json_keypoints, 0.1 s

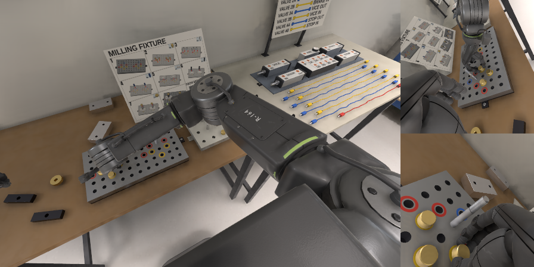R 506 96 41, 0 0 -100, 99 14 0, 12, tips 13 27 104, 20 52 105, 5 52 105, -9 36 47, -18 35 43. L 429 338 209, 0 0 -100, -42 91 0, 81, tips 13 10 103, 18 -89 104, 3 -90 105, -11 -90 102, -24 -88 86. Base. Camera 121 -31 582, 55 -28 -79, -45 -89 0
{"right": {"points": [506.0, 96.6, 161.4, 490.0, 94.2, 41.4, 522.2, 98.6, 41.4], "thumb": [13.4, 26.5, 104.1], "index": [19.9, 51.5, 105.0], "middle": [5.2, 51.7, 104.8], "ring": [-8.8, 35.9, 47.2], "little": [-18.3, 34.8, 43.0]}, "left": {"points": [428.7, 337.6, 329.5, 408.1, 383.5, 209.5, 450.4, 292.2, 209.5], "thumb": [12.7, 10.3, 103.3], "index": [17.7, -89.0, 104.3], "middle": [3.3, -89.5, 105.2], "ring": [-10.5, -90.1, 102.1], "little": [-23.6, -87.9, 85.7]}, "base": [0.0, 0.0, 0.000]}

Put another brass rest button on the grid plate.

{"right": {"points": [506.5, 96.7, 157.6, 496.7, 95.1, 37.6, 516.8, 97.9, 37.7], "thumb": [14.1, 42.2, 98.8], "index": [19.0, 42.9, 102.1], "middle": [4.9, 44.0, 101.6], "ring": [-9.0, 36.1, 47.1], "little": [-17.8, 34.0, 43.6]}, "left": {"points": [428.7, 337.2, 329.6, 408.0, 383.2, 209.6, 450.3, 292.0, 209.5]}, "base": [0.0, -0.2, 0.000]}
